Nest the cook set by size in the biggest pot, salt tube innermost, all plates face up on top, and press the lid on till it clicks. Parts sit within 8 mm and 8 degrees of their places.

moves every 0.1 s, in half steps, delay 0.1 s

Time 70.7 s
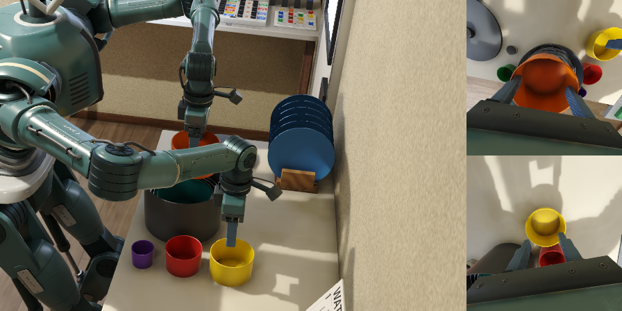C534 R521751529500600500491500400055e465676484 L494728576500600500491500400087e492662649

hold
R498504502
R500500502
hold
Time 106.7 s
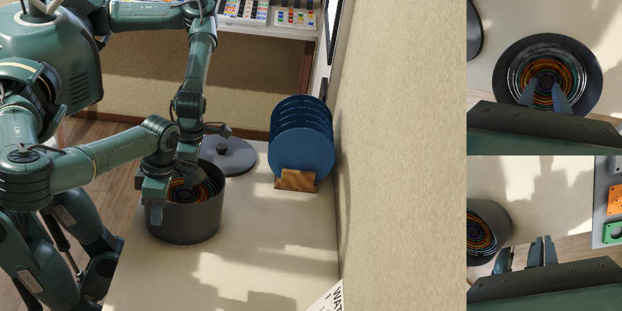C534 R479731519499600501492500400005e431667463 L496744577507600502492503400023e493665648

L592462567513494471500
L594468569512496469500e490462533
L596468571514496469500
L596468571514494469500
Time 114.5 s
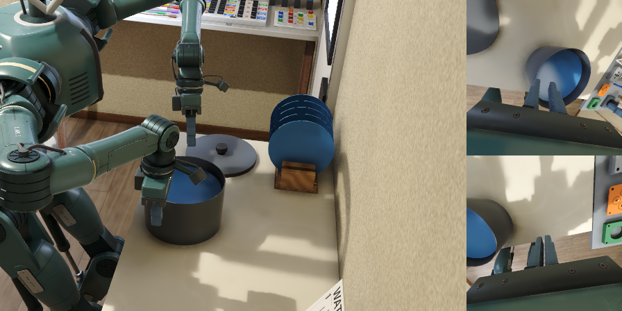C534 R479731519499600500492500400005e431667463 L495732597509593465507465407018e482663689

L584440540531496476500e495448478
L590446541531496476500
L595454545529496474500
L599468549529496474500
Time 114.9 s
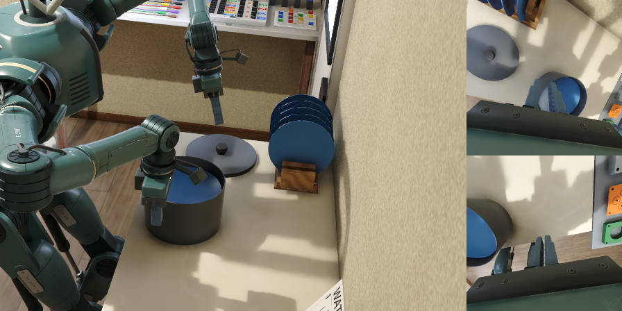C534 R479731519499600500492500400005e431667463 L515718607528595488505487401018e481651684

L601484549531494474500
L599506549531494474500
L595524547529496474500
L589546547529496474500e520514465
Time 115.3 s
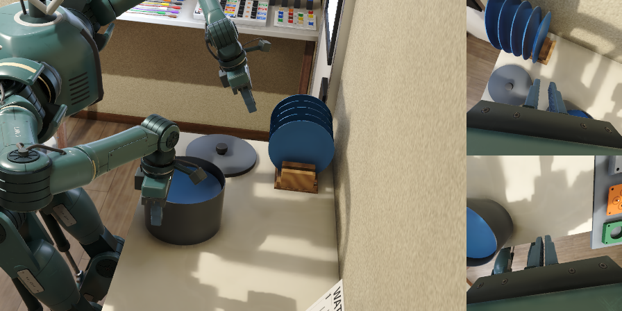C534 R479731519499600501492500400005e431667463 L535716617544589510508507401018e483650679

L578560542529496474500
L562562533527496477500
L543554522521498481500
L523534511511500489500
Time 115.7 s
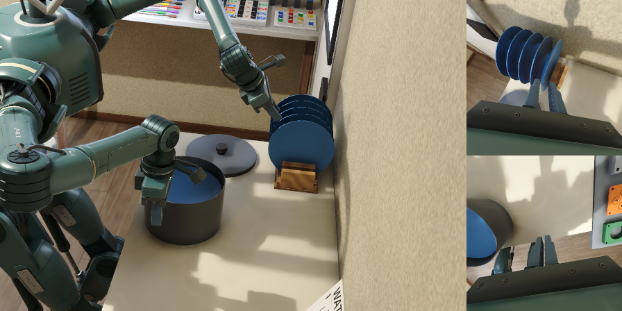C534 R479731519499600500492500400005e431667463 L550727625558577528513525404018e488655671

L506514504
hold
hold
hold
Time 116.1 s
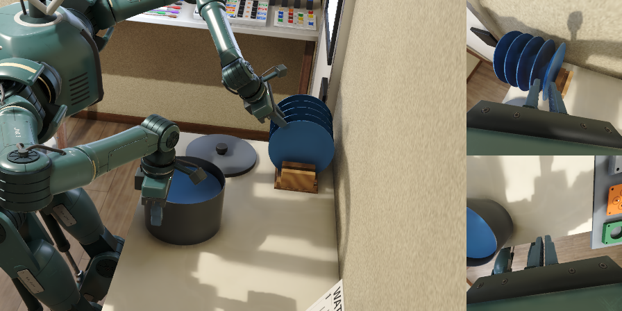C534 R479731519499600500492500400005e431667463 L552730626560574530514527405018e488656670

hold
L510514503
L520526509
L523530511
L519522509500500498482
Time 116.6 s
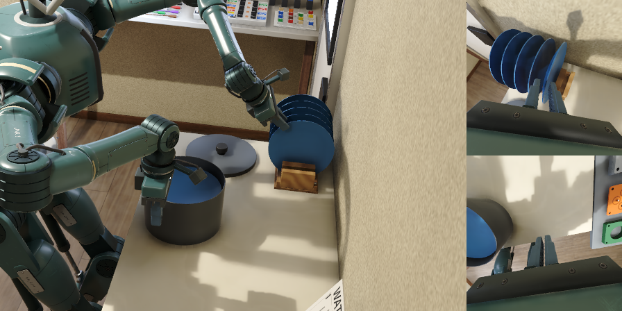C534 R479731519499600501492500400005e431667463 L554734628560574530514527405018e489658670

L510514505
L506506502500500500500
hold
L502496504
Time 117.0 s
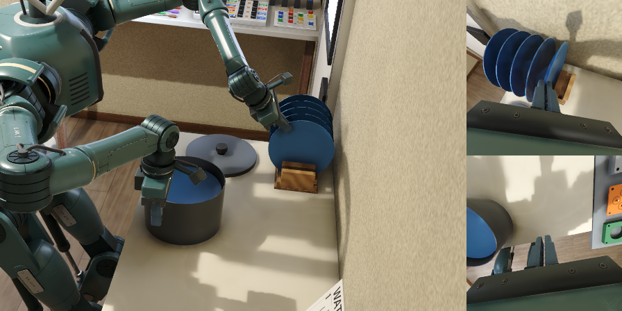C534 R479731519499600501492501400005e431667463 L556736628560574530514527405002e490660669

L502478504
L502454504
L500422502
L496400498496502498500
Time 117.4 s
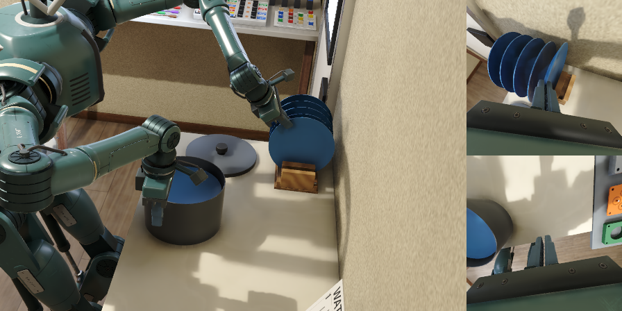C534 R479731519499600501492500400005e431667463 L557729628560574530514528405002e488657670

L477410489488504505500
L465430478478506509500
L450450471471506514500
R500500500 L440464465467506516500
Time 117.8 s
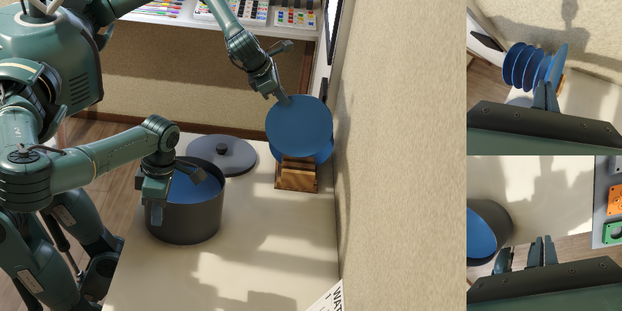C534 R479731519499600501492500400005e431667463 L550713625556581517509515402002e483650678

L434480461467508516500
L430490460467508516500e478498541
L428496460467508516500
L428498460467508516500
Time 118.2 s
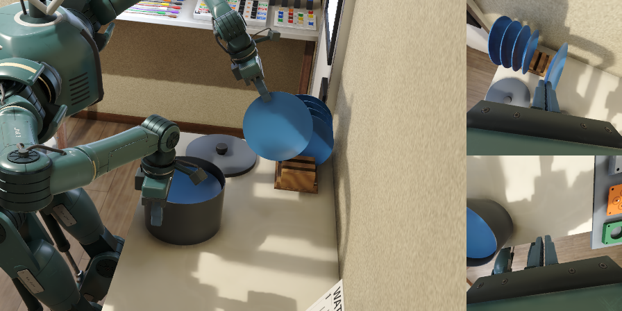C534 R479731519499600501492500400005e431667463 L536710616547588494503491400002e478649687

L428502460467508516500
L428504460467508516500
L428508460467508518500
L428508460467508518500
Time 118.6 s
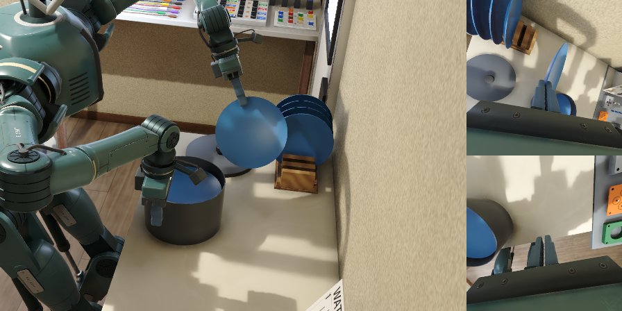C534 R479731519499600501492500400005e431667463 L521711608535589470500468405002e475654694

L430508460467508516500e486524531
L428510462467508516500e485526529
L428514462465508516500e487534527
L430516462465508516500e489536525
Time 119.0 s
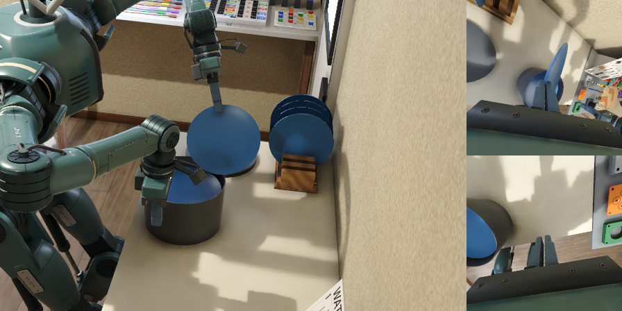C534 R479731519499600501492500400005e431667463 L506713600523582448500446416002e473660700

L434522463467508516500
L436530465467508516500
L446544473467508518500
L463554480469506516500
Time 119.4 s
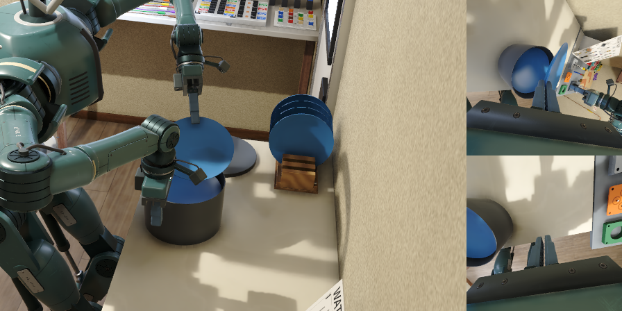C534 R479731519499600501492500400005e431667463 L494718593513571430503430429002e472666703

L479564489480504509500
L492562496492502502500
L498542500
hold
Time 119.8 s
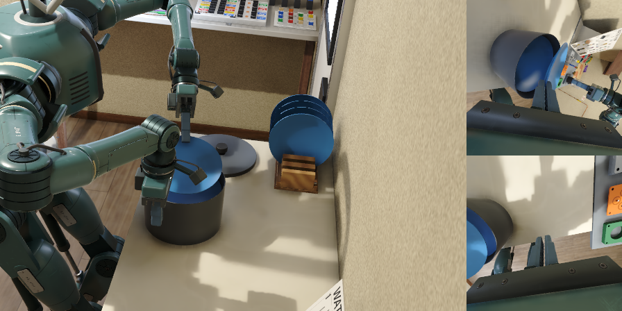C534 R479731519499600501492500400005e431667463 L490731591507563422506422438002e471678705

hold
hold
hold
L502514500496500500500
L504530500494500500500e502514496
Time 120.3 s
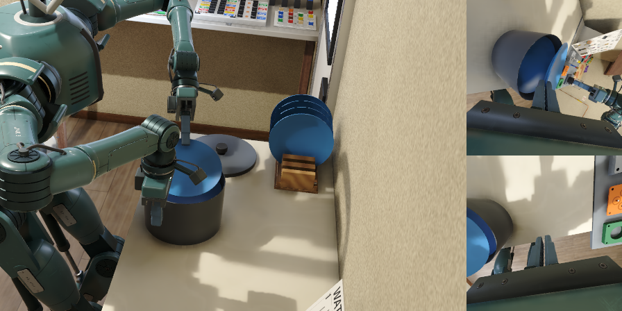C534 R479731519499600501492500400005e431667463 L490731591507563422505422437002e471678705

L504538502494500500500
L502538502494500498500
L500538502494500498500
L500536500494500500500
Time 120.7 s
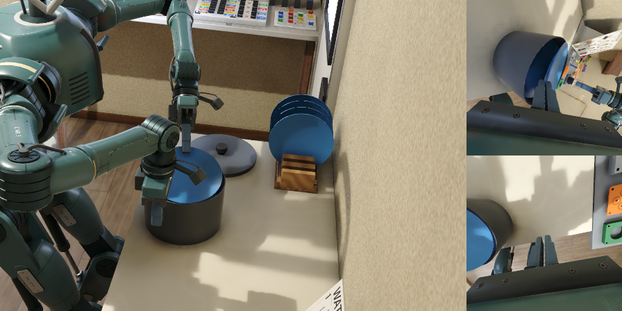C534 R479731519499600501492500400005e431667463 L490739591507559420505419441002e471683705

L500524500496500500500
L498514500500500500510
L500504498514500501500
L500500496526500503511
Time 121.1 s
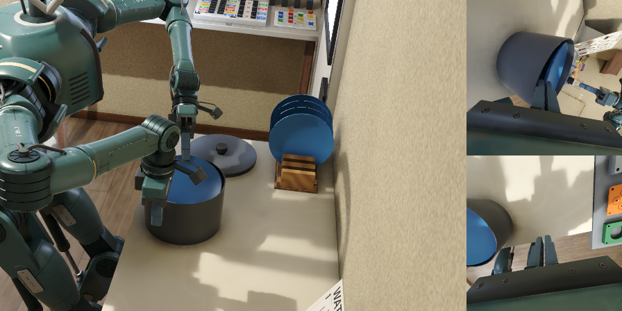C534 R479731519499600500492500400005e431667463 L490743591507558419505419442010e472685704

L502500498536500504500
L500502500538500504500
Re500502500 L500500504538498502500e538458454
L500496508538498502500
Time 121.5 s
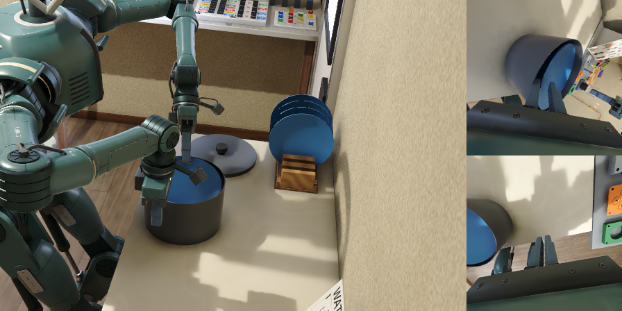C534 R479731519499600500492500400005e431667463 L490744591505577436507436424018e479678696

L501486512536500502500
L501474518530500502500
L505458528520500499500
L516446537514498495500
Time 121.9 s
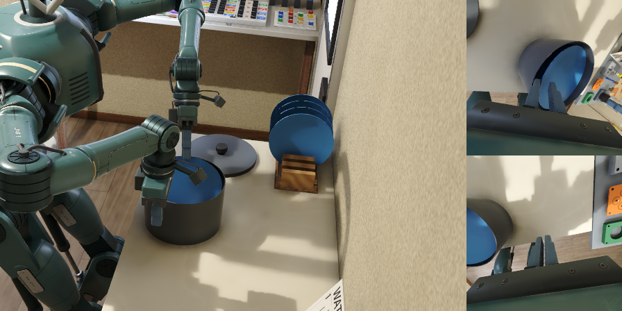C534 R479731519499600500492500400005e431667463 L491741593504589454508454412018e482671690

L541450548517498487500
L567460555525496481500
L583472558531496476500e494460494
L589480557531496474500e497462488
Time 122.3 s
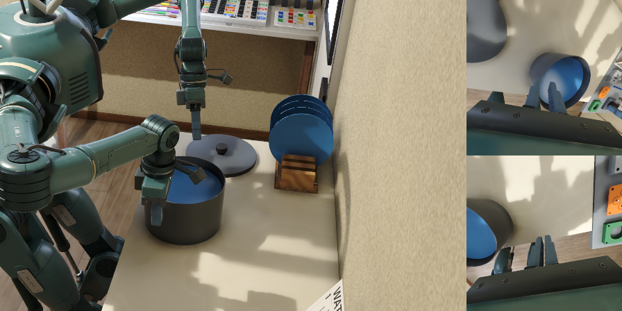C534 R479731519499600500492500400005e431667463 L501730604515594469506468405018e479661693

L591484555531496474500
L591484555531496474500
L591486555531494474500
L591486555531494474500
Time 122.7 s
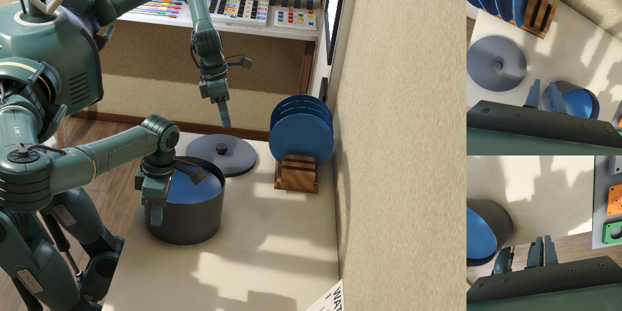C534 R479731519499600500492500400005e431667463 L520727616532594491504489401018e480656690

L591490555531496474500
L591494555531496474500
L591504555531496474500e514494469
L587512552531496474500
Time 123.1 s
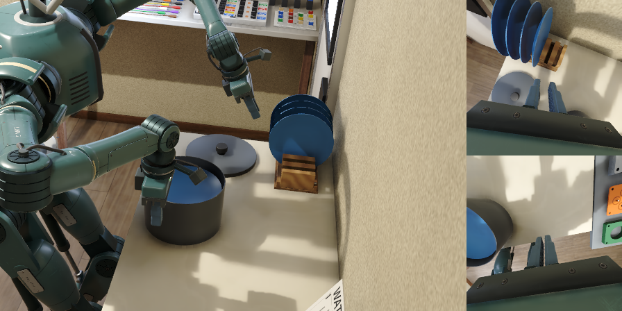C534 R479731519499600500492500400005e431667463 L539725628549586512508510401018e482655685

L572522542527496477500
L554530531521496483500
L529524517513498489500
L510510503
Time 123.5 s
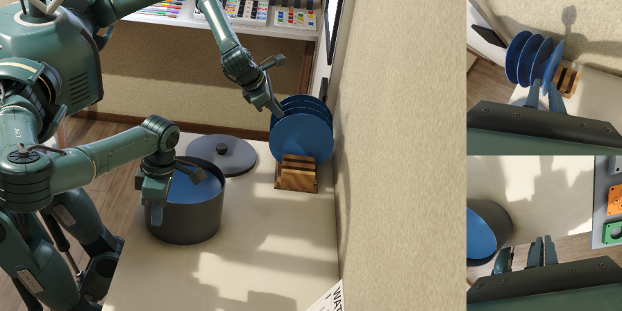C534 R479731519499600500492500400005e431667463 L553730636560575529513526404018e486657679

hold
hold
hold
hold
L510514503
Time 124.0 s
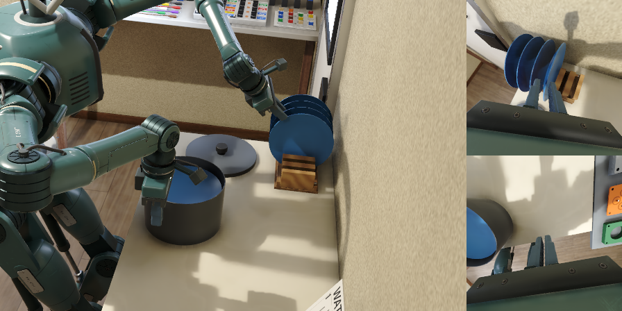C534 R479731519499600500492500400005e431667463 L553731636561574529513527405018e486658679

L518526505498498500500
L520530507
L518522507500500500482
L512512505
